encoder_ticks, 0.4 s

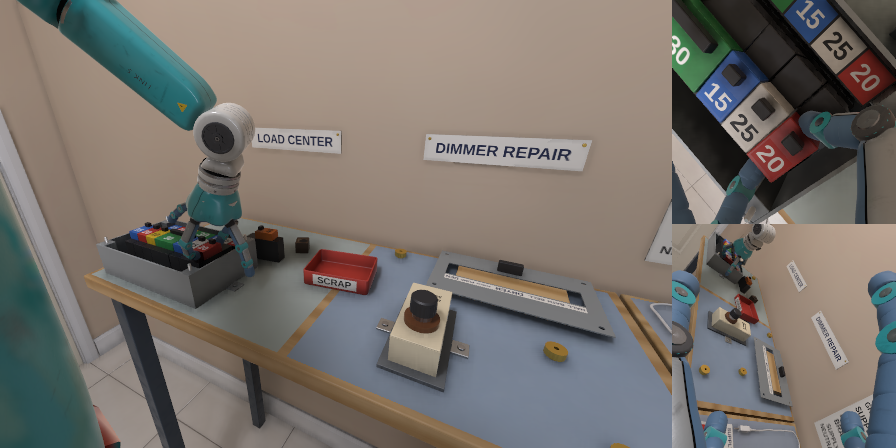R joints 19 54 -3 106 136 -70 25, 403 -236 1166, 3 100 -7, 100 -3 4, 126, tips 0 -73 123, 72 0 123, 0 72 123, -72 0 123. L joints 84 97 -122 116 -107 65 62, 279 562 920, -14 34 -93, 93 38 0, 33, tips 0 22 120, 90 0 112, 0 -25 121, -93 0 111. Torso joints 519. Base. Head 48 22. Camera 138 69 1151, 62 69 -37, 74 -67 0
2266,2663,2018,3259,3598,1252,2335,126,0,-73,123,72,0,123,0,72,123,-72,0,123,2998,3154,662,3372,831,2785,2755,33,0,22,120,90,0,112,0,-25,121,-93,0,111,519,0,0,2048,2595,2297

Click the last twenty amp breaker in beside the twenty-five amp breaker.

2266,2663,2017,3259,3597,1252,2334,126,0,-73,123,72,0,123,0,72,123,-72,0,123,3000,3156,664,3374,831,2787,2756,57,0,40,121,90,0,112,0,-35,121,-93,0,111,520,0,0,2048,2595,2297
